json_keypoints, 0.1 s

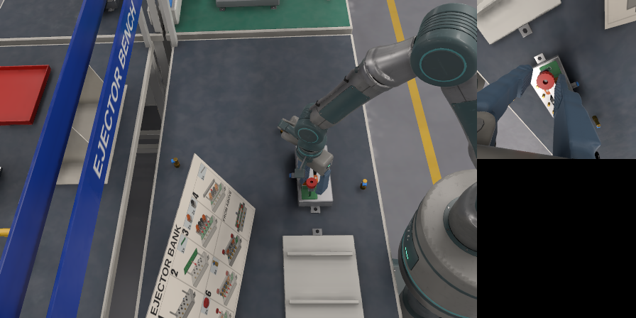R 466 -105 111, 0 1 -100, 85 -53 0, 42. Base. Camera 469 581 1227, 15 -54 -83, -98 -18 -6
{"arm": {"points": [465.6, -105.4, 230.8, 439.8, -88.2, 110.8, 492.6, -120.9, 110.8]}, "base": [0.0, 0.0, 0.000]}

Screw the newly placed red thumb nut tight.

{"arm": {"points": [467.6, -96.0, 231.5, 437.6, -93.8, 111.3, 499.6, -96.8, 111.8]}, "base": [0.0, 0.1, 0.000]}
